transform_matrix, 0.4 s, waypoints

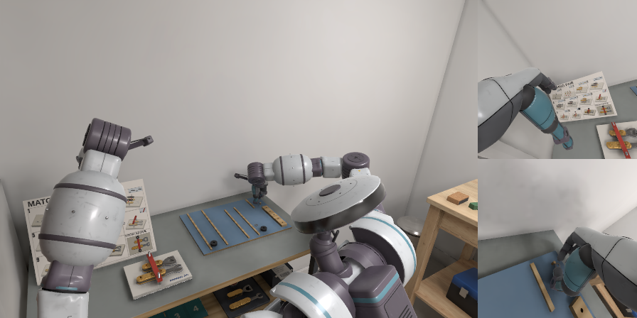R 789 -431 8, 1 -3 -100, 36 -93 3, 8, tips 24 38 133, 26 78 135, 9 55 93. L 658 397 449, 24 -8 -97, -97 -4 -24, 119, tips 22 14 152, 30 -130 154, 6 -130 154. Base. Camera -163 690 884, 64 -65 -40, -70 -71 3
right matrix: 0.935 0.355 0.010 0.789 0.355 -0.934 -0.025 -0.431 0.000 0.027 -1.000 0.008; gripper: 0.008; thumb: 0.024 0.038 0.133; index: 0.026 0.078 0.135; middle: 0.009 0.055 0.093
left matrix: 0.016 -0.970 0.242 0.658 -0.996 -0.037 -0.082 0.397 0.088 -0.240 -0.967 0.449; gripper: 0.119; thumb: 0.022 0.014 0.152; index: 0.030 -0.130 0.154; middle: 0.006 -0.130 0.154
base: 0.000 0.000 0.000

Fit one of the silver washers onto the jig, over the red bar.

right matrix: 0.935 0.355 0.007 0.789 0.356 -0.934 -0.025 -0.431 -0.002 0.026 -1.000 0.005; gripper: 0.002; thumb: 0.024 0.041 0.133; index: 0.027 0.071 0.135
left matrix: 0.022 -0.972 0.235 0.659 -0.996 -0.041 -0.079 0.397 0.087 -0.233 -0.969 0.449
base: -0.001 0.000 0.000
